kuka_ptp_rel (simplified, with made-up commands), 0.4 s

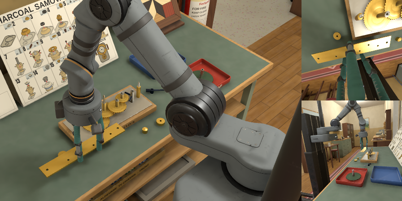R joints -20 3 40 124 -4 19 -17, 503 140 67, 0 0 -100, 47 -88 0, 60. Torso joints 782. Base. Camera -181 618 1017, 50 -54 -67, -70 -71 5

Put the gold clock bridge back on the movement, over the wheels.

PTP_REL {A1 7.44, A2 0.73, A3 -3.95, A4 -4.72, A5 -2.48, A6 9.78, A7 -10.39}
GRIP(50.7)
